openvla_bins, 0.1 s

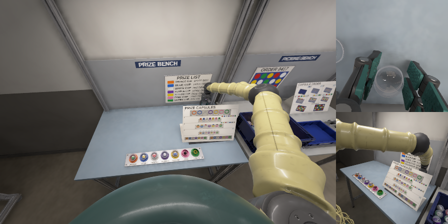R 364 -58 1157, 1 70 71, -99 -12 12, 45. Base. Camera 825, 0 -70 -72

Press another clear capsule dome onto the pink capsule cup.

115 122 113 128 128 128 102 128 128 128
